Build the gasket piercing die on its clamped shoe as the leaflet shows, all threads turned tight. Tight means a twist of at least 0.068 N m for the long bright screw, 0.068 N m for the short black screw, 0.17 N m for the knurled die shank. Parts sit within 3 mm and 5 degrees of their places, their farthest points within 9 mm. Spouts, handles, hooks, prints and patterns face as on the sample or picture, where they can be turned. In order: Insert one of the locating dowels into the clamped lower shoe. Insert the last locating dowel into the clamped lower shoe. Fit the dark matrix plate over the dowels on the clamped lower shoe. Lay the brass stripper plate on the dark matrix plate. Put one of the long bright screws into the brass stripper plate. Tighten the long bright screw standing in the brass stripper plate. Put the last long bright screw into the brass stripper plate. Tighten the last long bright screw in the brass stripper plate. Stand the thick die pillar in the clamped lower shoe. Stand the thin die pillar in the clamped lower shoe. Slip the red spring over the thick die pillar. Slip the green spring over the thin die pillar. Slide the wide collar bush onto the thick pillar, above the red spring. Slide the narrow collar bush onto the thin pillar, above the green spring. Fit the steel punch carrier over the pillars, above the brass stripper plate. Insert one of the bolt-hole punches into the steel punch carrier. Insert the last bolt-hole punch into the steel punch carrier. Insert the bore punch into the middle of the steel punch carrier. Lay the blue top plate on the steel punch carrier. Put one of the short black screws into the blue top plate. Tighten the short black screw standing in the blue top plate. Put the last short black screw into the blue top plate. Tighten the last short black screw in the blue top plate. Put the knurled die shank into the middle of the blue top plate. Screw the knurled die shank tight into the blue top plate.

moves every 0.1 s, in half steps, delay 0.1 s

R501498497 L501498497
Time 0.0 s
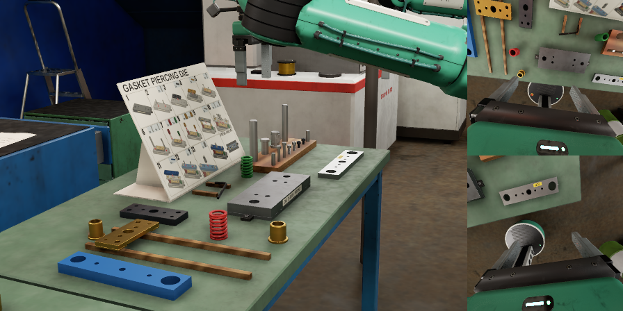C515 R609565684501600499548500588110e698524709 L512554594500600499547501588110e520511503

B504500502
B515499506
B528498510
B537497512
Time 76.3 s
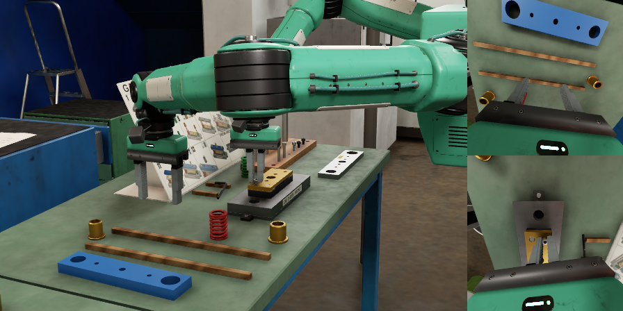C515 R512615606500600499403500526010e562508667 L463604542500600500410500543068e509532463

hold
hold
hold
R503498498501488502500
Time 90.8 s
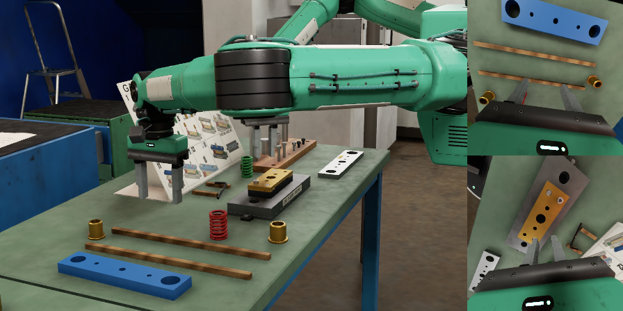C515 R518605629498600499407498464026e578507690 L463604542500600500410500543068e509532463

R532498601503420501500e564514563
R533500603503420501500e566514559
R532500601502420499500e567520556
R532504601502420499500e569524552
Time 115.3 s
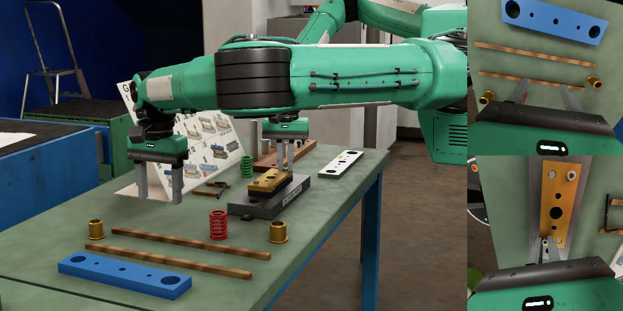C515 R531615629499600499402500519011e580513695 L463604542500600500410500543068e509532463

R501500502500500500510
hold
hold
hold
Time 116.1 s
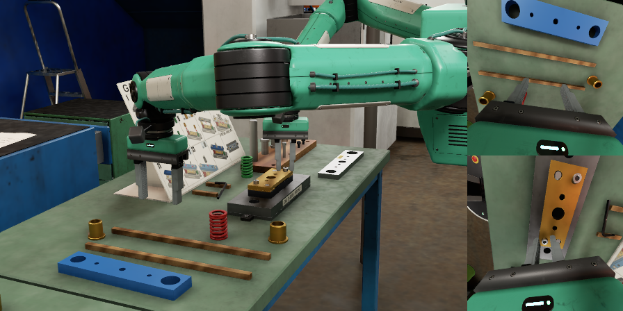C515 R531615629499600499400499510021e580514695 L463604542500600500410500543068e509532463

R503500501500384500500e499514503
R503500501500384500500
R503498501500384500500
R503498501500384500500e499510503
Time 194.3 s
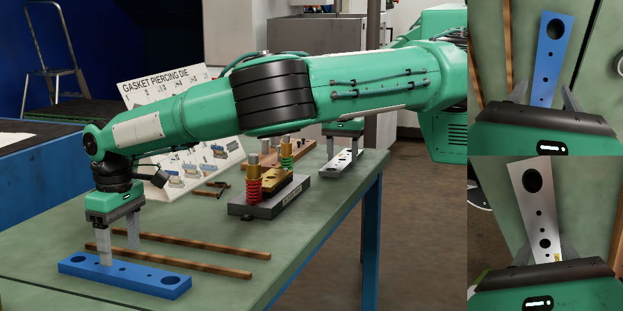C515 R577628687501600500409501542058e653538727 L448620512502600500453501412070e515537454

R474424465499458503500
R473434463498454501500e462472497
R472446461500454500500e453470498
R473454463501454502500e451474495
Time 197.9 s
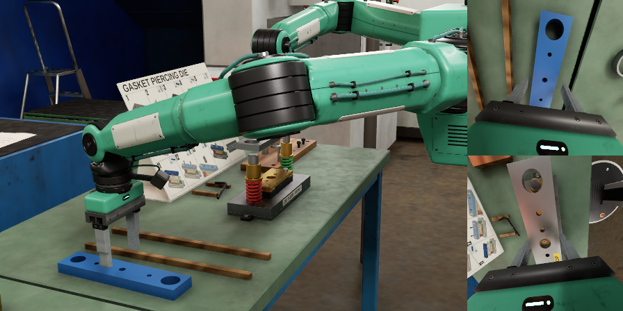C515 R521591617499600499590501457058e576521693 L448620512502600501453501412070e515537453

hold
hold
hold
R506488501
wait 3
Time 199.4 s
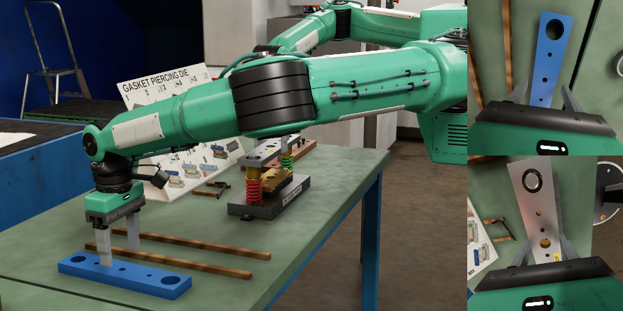C515 R521600617501600500590500457058e574526693 L448620512502600501453501412070e515537453

hold
hold
R502494496502498499500
R501488494500496500500
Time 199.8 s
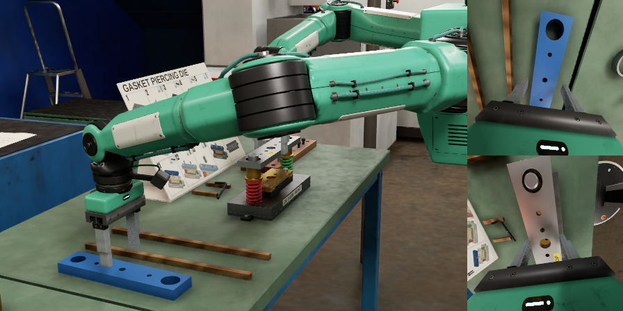C515 R521601617500600500590500457058e574526693 L448620512502600501453501412070e515537453

R501488494500500500500
R502488496500504500500
R505488504500500500500
R507488507500496500500
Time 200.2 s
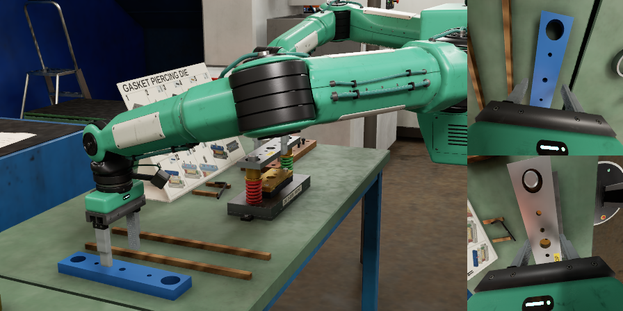C515 R521601617501600501590500457058e573526692 L449620512502600501453501412070e515537453

R507488507500500500500
R506488506500504500500
R501488504
R498488501500500500500
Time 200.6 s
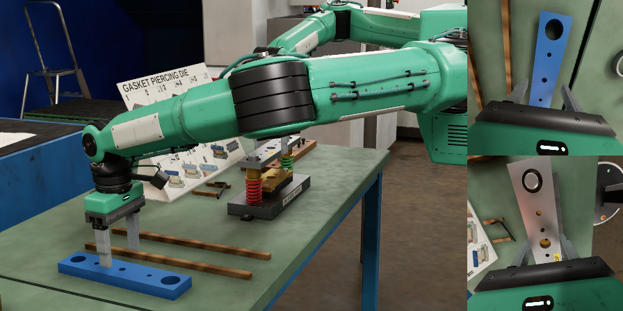C515 R522601618501600500590499457058e574526693 L448620512502600501453501412070e515537453

R503488498
R509488496
R506488498
R503490501
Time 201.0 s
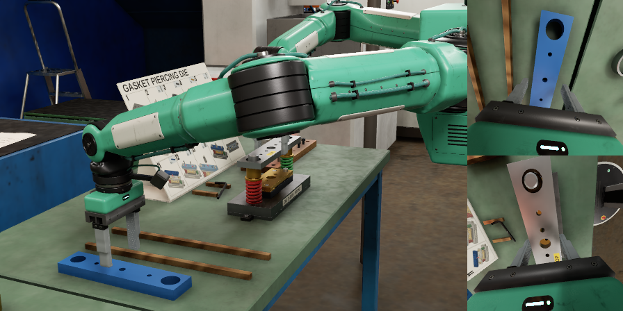C515 R522601617501600501590500457058e574526692 L448620512502600501453501412070e515537453

R503494501
R503496501
R503500501
R503500501
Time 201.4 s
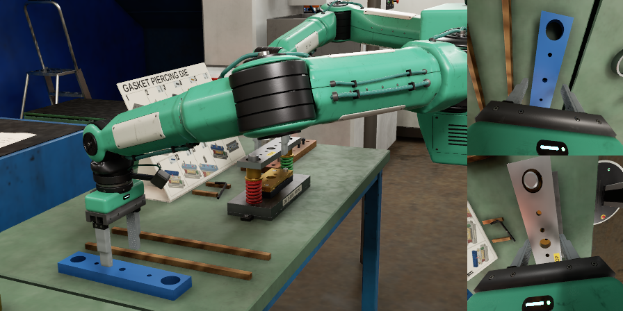C515 R522601617501600500590499457058e574527693 L449620512502600501453501412070e515536453

R503498501
hold
hold
hold
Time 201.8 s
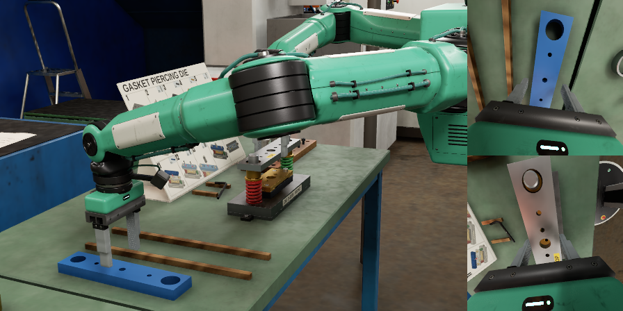C515 R521602617501600500590499457058e574528692 L448620512502600501453501412070e515537453

R503502501
R506512501
R506518501
R504518502
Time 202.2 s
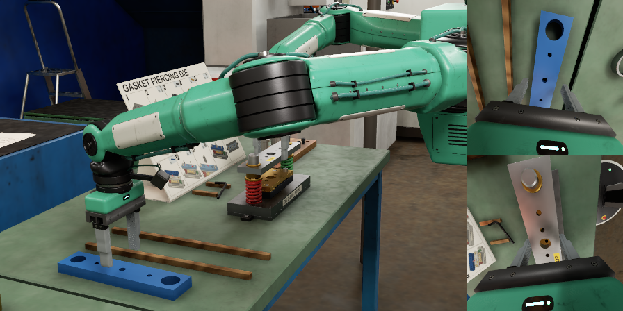C515 R522605617500600500590500456058e574529692 L448620512502600501453501412070e515537453

R504514502e493508493
R503508501e493506493
R503506501e498504497
Re498506497 Le494502506
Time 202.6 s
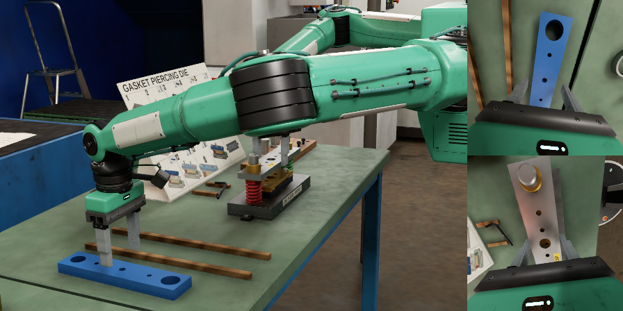C515 R522608618501600501590499457058e573530692 L449620512502600501453501412070e515536453

hold
hold
R503498501
R503500501498500501510
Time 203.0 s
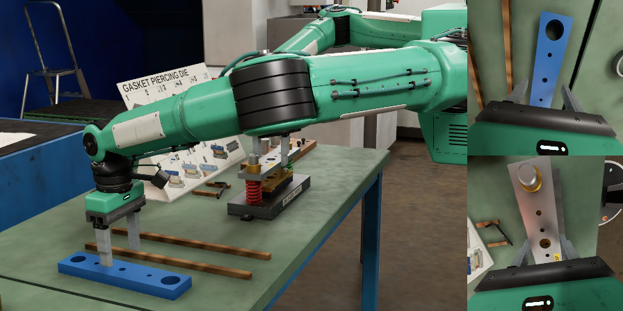C515 R522608618501600501590499457058e573530692 L449620512502600501453501412070e515536454

hold
hold
R506498501
R506494501
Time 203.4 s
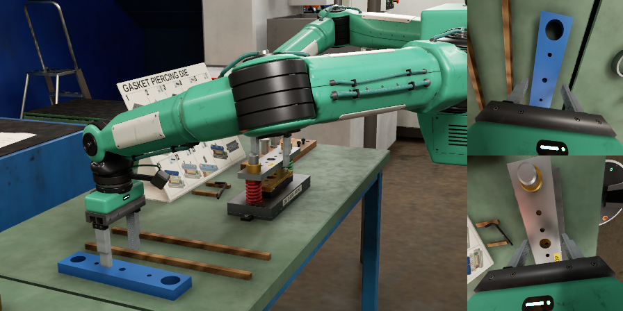C515 R521608617501600500590499457068e573531692 L449620512502600501453501412070e515536453

R503480501
R503460505500500500460
R505442525500500500460
R509432549500500500460
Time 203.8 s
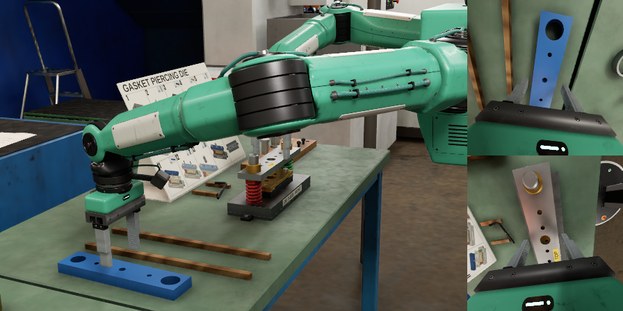C515 R522602618501600500590499457057e574528693 L448620512502600501453501412070e515536453

R514440575500500500480e547470541
R515456591e557478549
R515474598e564488551
R515486601
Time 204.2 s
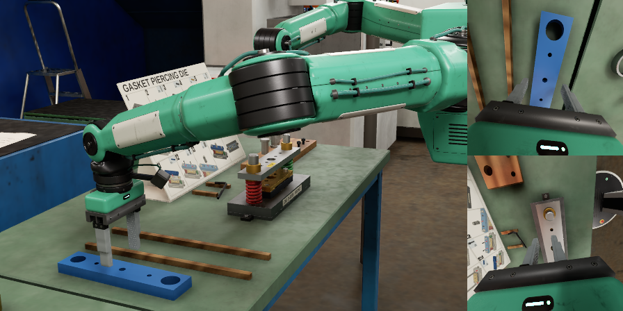C515 R524591636501600500590499457026e585522702 L449620512502600501453501412070e515536454

R514498599
R515508601
R515518598
R515528598
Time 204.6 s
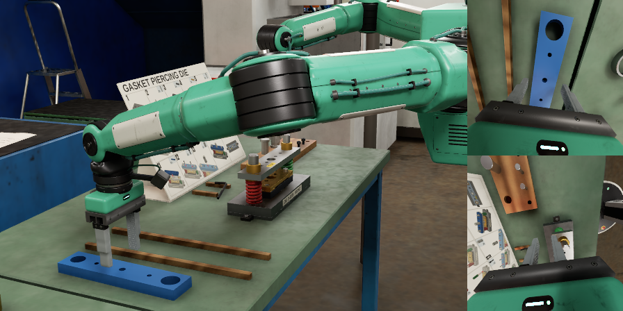C515 R527591658501600500590499457026e600523713 L449620512502600501453501412070e515536453

R515540594
R513546588e541520521
R510548575
R509548564
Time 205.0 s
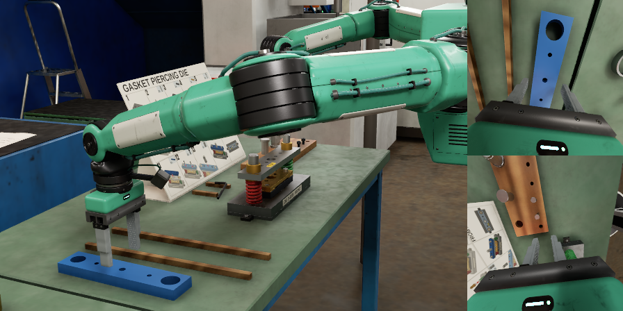C515 R530599676501600500590499457026e611528719 L449620512502600501453501412070e515536453

R507536543
R507520524
R504510509
hold
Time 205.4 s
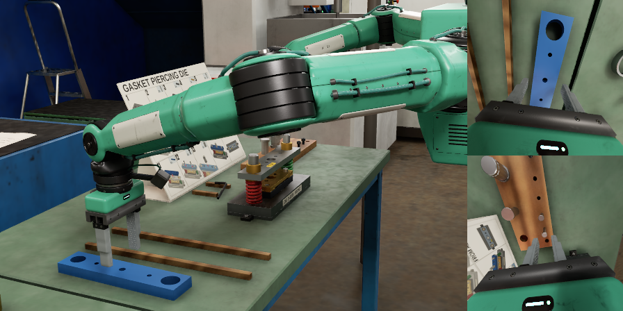C515 R531608687501600500590499457026e616532721 L449620512502600501453501412070e515536453

hold
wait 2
R503498501
R503504501
R503516501498500501500
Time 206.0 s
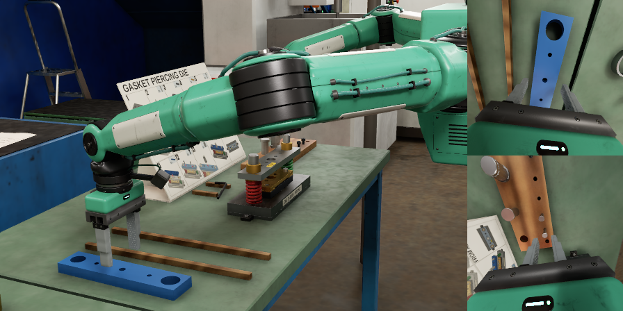C515 R531608687501600500590499457026e616532721 L449620512502600501453501412070e515536453

R503526501
R503528501
R502524499
R500516500
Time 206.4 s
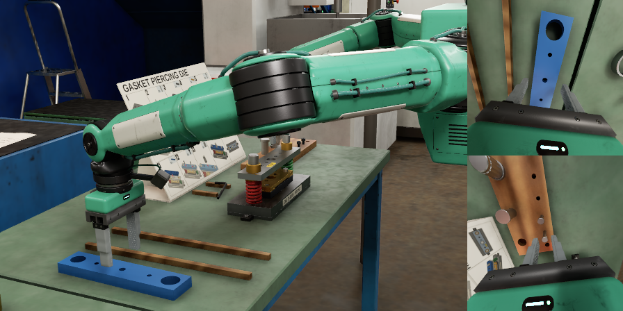C515 R531614687501600500590499457026e615535721 L449620512502600501453501412070e515536454

R503508501
hold
hold
R503498501500500500474
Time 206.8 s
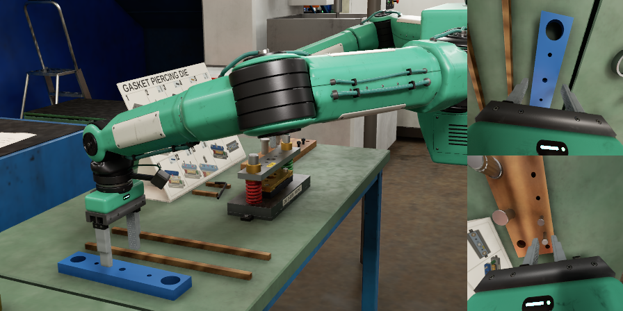C515 R531616687500600500590499457026e615536721 L449620512502600501453501412070e515536453

hold
hold
R502498499
hold
hold
